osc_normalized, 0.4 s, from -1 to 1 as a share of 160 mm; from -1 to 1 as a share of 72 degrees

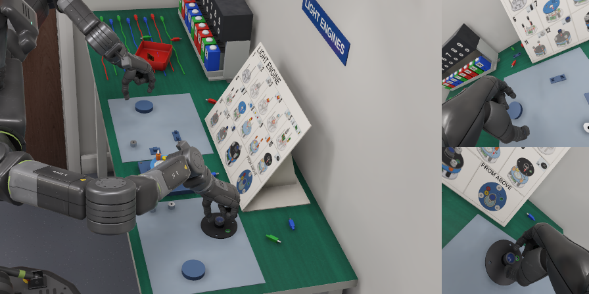R 576 -229 34, 0 0 -100, 100 1 0, 19, tips 15 23 124, 15 71 126, 6 43 74, -10 41 66, -21 40 59. L 444 245 112, 0 0 -100, -94 -34 0, 40, tips 15 -9 124, 15 -84 125, 7 -44 75, -9 -40 66, -21 -39 59. Base. Camera 163 -1469 1246, 24 76 -60, 97 -25 8

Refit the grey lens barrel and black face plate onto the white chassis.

[0.002, -0.002, -0.036, 0.000, 0.000, 0.000, 0.61, 0.000, 0.000, 0.000, 0.000, 0.000, 0.000, 0.000, 0.000, 0.000, 0.000, 0.000, 0.000, 0.000, 0.000, 0.000, 0.000, 0.000, 0.000, 0.000, 0.000, 0.000, 0.18, 0.000, 0.000, 0.000, 0.000, 0.000, 0.000, 0.000, 0.000, 0.000, 0.000, 0.000, 0.000, 0.000, 0.000, 0.000, 0.000, 0.000, 0.000]
